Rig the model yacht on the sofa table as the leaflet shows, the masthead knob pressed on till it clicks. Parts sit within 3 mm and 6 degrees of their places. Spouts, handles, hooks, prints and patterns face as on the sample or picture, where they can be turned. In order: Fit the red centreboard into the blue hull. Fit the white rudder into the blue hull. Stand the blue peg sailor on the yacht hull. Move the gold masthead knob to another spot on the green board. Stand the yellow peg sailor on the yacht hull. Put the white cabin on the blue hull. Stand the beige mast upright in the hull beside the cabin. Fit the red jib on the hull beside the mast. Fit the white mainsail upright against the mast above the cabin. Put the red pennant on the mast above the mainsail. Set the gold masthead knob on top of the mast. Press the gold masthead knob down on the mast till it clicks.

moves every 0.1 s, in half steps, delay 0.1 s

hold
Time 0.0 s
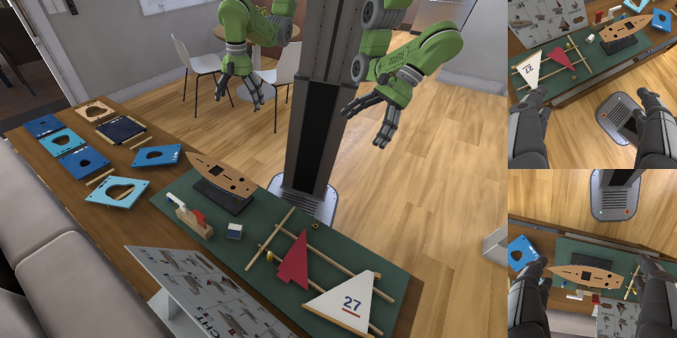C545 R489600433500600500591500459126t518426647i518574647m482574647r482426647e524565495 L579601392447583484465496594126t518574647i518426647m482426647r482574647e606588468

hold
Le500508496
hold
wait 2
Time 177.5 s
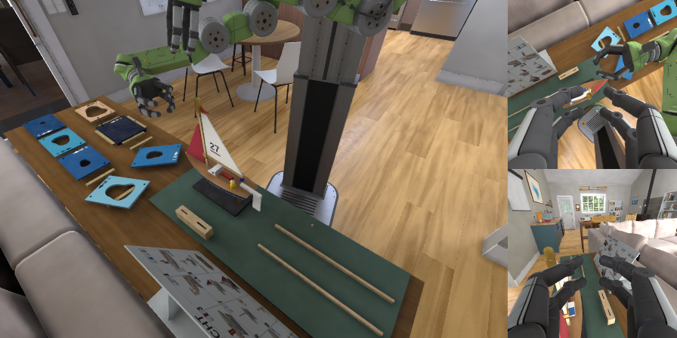C545 R435592406562519424422499437017t518482645i518515644m482515644r482486644e470562475 L457549407471595492463496593039t519529646i518473647m482474647r482526647e541527430

R520554530524488524500t500496502 L527490473494498514500i500499500
R520556530526488525500i500503501 L527492466492500515500t500499500
R520556530526488525500 L522494468491500514500m500501500r500499500
R518556531524488526500 L515496477495500512500
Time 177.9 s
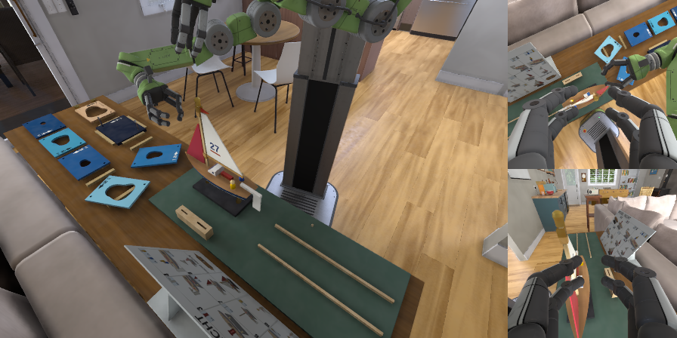C545 R439605413562542434428498430028t518478647i518522646m482521646r482479646e473565476 L462548400462592487463497593043t519530647i518471647m482471647r482529647e547535428

R518556531524488524500 L510498488t500499500i500501500
R519556528524488524500 L505498497499498503500t500499500
R521552523522490520500 L503498501
R523546515517492516500
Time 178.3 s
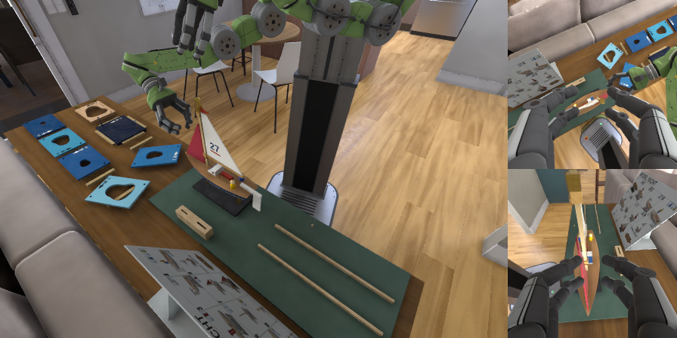C545 R442618419558563449435499424028t518478647i518522646m482522646r482479647e479569476 L462547398458590486462497593041t519529647i518471647m482472647r482528647e548537427

R524540503511496512500
R525536492505498506500
R525530487504498503500
R520522487
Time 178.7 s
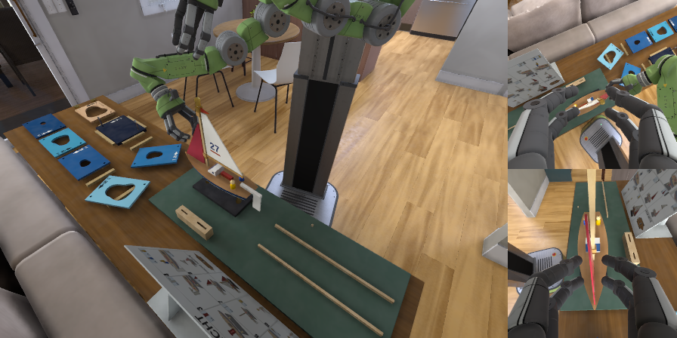C545 R447628420555570456437500422028t518478647i518522646m482522646r482479647e484574476 L463547398458590485462497592041t519528647i518471647m482472647r482528647e548537427

R517516489
R512510494
R508504498
hold
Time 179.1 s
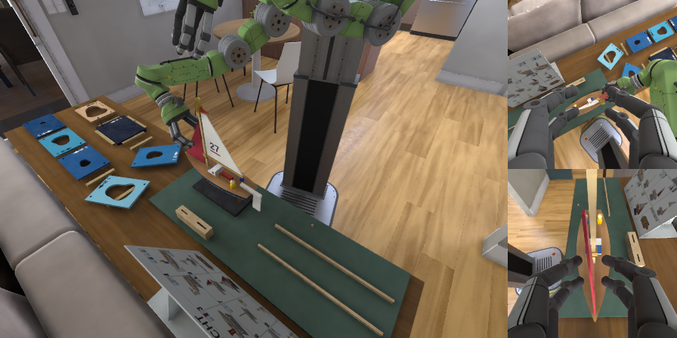C545 R450631417555571456438500422028t518478647i518522646m482522646r482479647e486575475 L462547398458590485462497592041t519528647i518471647m482472647r482528647e548537427

hold
R502498499t500502500i500499500r500501500
R499496498498502501500t500506500i500495500m500496500r500505500
R499498498
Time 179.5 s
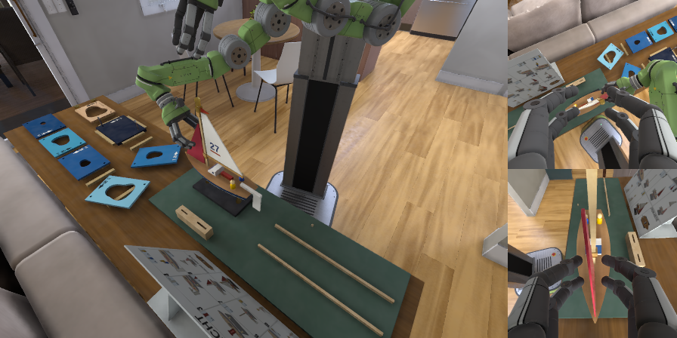C545 R449631417555571456437500422024t518480647i518520647m482521646r482480647e486575475 L463547398458590485462497592041t519528647i518471647m482472647r482528647e548537427

R500500500t500506500i500495500m500496500r500505500
R503500501t500506500i500495500m500496500r500505500
R503498501500500500500t500506500i500495500m500496500r500505500
Rt500506500i500495500m500496500r500505500
